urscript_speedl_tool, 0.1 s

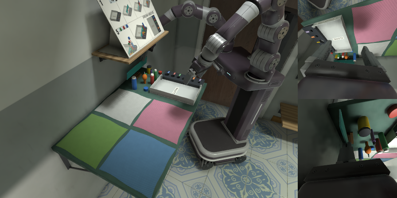R -54 599 1192, -33 85 -40, 88 12 -46, 2. L 218 488 755, -22 93 30, -80 0 -60, 94. Base. Camera 704, -1 64 77, 100 1 0

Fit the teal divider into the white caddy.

speedl(in_tool([0.017, 0.005, -0.058, 0.00, 0.00, 0.00]), a=5) # right
rq_move(255) # right
speedl(in_tool([0.000, 0.000, 0.000, 0.00, 0.00, 0.00]), a=5) # left
rq_move(0) # left
set_base([0.000, 0.000, 0.00])
